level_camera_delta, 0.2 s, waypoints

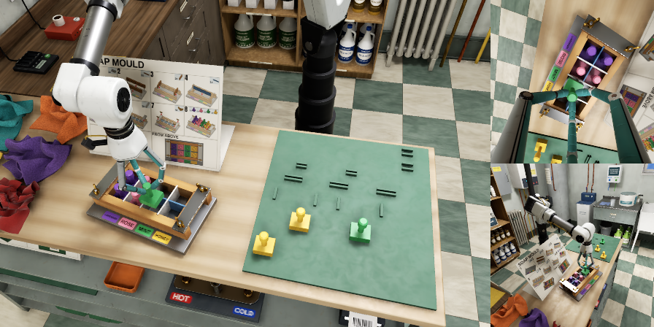R -294 784 598, 1 100 2, 45 -2 89, 16, tips 0 -14 198, 12 7 198, -12 7 198. Base. Camera 914, -5 76 64, 100 6 0

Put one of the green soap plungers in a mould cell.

R500503500500500500496t500519493i473486488m526485488 B500500500
